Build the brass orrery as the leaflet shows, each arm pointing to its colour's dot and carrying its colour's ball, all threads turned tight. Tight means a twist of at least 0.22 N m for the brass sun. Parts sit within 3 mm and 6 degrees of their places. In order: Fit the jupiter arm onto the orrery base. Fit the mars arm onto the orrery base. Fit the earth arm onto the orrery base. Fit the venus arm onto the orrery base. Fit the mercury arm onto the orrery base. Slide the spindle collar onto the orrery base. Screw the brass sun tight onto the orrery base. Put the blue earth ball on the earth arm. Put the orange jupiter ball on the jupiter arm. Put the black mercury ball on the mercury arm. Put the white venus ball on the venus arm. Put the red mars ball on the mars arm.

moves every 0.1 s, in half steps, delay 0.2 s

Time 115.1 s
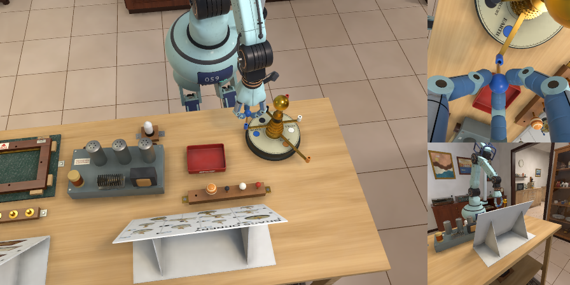C558 R530740426500600500509500400018t500483646i515509646m485508646e508620488

hold
R498506499498498499500
R498512496497500498500
R500514497
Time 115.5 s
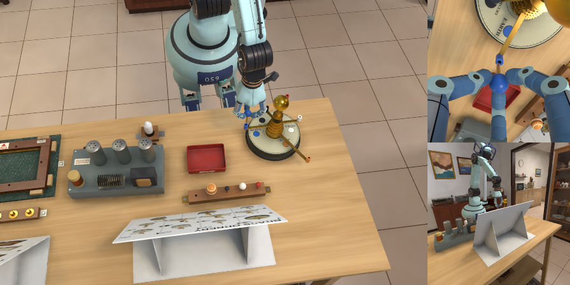C558 R530740425500600500509500400018t500483646i515508646m485508646e508620487

R500512500
R500510500
R500510500
hold
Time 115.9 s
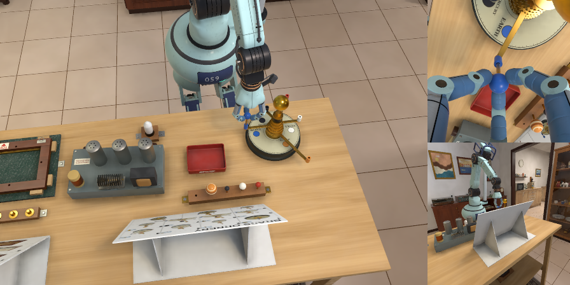C558 R529743425501600499509499400018t500483646i515508646m485508646e508621486

R500502500
hold
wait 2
R500510500
R500518500
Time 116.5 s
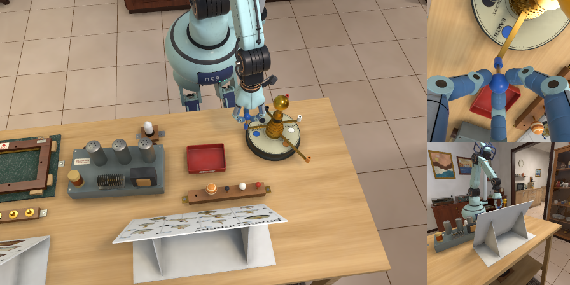C558 R529744425501600499509499400018t500483646i515508646m485508646e509621485

R500518500
R500514500
hold
hold
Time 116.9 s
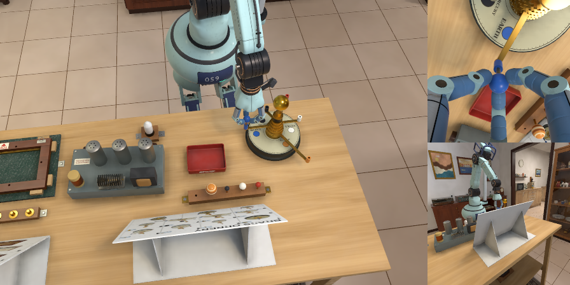C558 R529747425501600499509499400018t500483646i515508646m485508646e509622483

Rt500508496i488494494m511493494
R500500500t500503499i496498498m504498498
Rt500499500i501500500m499501500
R500498500t500497500i503502500m498502500
R500486500t500495500i504502500m496502500
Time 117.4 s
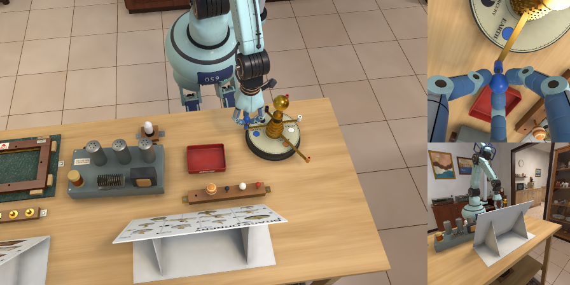C558 R529747425501600499509499400019t500482646i515508646m485508646e509622483

R500472497t500500499i500500499m500500499
R496454492t500494500i506503500m494504500
R491440483500502500500t500491501i508505501m491505501
R479450463500504500500i508505501m491505501
